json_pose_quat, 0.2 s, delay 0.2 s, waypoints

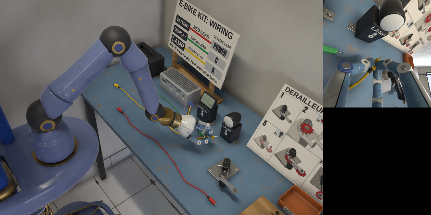R 582 -266 920, 67 -54 -51, -37 -84 40, 5, tips 0 -14 145, 4 3 141, -10 7 145. Base. Camera -111 -826 1882, 46 57 -68, 79 -62 1
{"arm": {"position": [0.582, -0.266, 0.920], "rotation": [0.272, 0.865, -0.083, 0.414], "gripper": 0.005, "thumb": [0.000, -0.014, 0.145], "index": [0.004, 0.003, 0.141], "middle": [-0.010, 0.007, 0.145]}, "base": [0.000, 0.000, 0.000]}

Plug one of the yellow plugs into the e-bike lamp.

{"arm": {"position": [0.588, -0.273, 0.916], "rotation": [0.178, 0.880, 0.116, 0.424], "gripper": 0.000, "thumb": [0.000, -0.003, 0.140], "index": [0.000, 0.000, 0.139], "middle": [0.002, -0.004, 0.137]}}
